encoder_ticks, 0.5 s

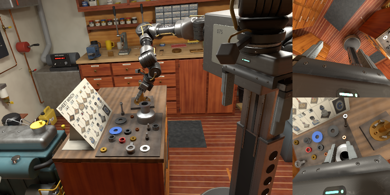R joints 84 65 -120 133 -77 -58 21, 386 -471 179, 43 -35 -83, -63 -78 0, 32. L joints -23 142 28 100 -72 45 131, 466 428 543, 0 0 -100, 0 -100 0, 110. Torso joints 936. Base. Camera 772 694 771, -31 -84 -44, -92 39 -9
3000,2783,682,3562,1171,1385,2292,32,1784,3669,2363,3186,1223,2555,3540,110,936,0,0,2048

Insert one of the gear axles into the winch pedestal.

3024,2647,667,3609,1207,1397,2186,32,1786,3671,2362,3182,1221,2559,3537,110,934,0,0,2048
